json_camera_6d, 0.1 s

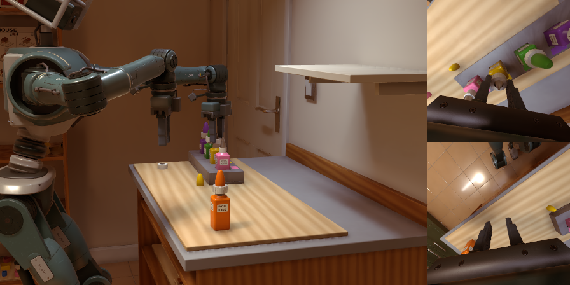R -132 -7 1537, 0 98 19, 12 -18 98, 31. L 9 -14 1886, 1 98 17, 56 -15 81, 32. Base. Camera 1320, 0 -98 -18
{"right": {"position": [-0.132, -0.007, 1.537], "rotation": [-0.993, -0.023, 0.118, 0.120, -0.184, 0.975], "gripper": 0.031}, "left": {"position": [0.009, -0.014, 1.886], "rotation": [-0.826, -0.093, 0.556, 0.563, -0.147, 0.813], "gripper": 0.032}, "base": [0.000, 0.000, 0.000]}

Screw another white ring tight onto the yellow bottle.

{"right": {"position": [-0.132, -0.007, 1.537], "rotation": [-0.993, -0.022, 0.118, 0.120, -0.184, 0.975], "gripper": 0.031}, "left": {"position": [0.010, -0.013, 1.886], "rotation": [-0.882, -0.080, 0.465, 0.472, -0.155, 0.868], "gripper": 0.027}, "base": [0.000, 0.000, 0.000]}
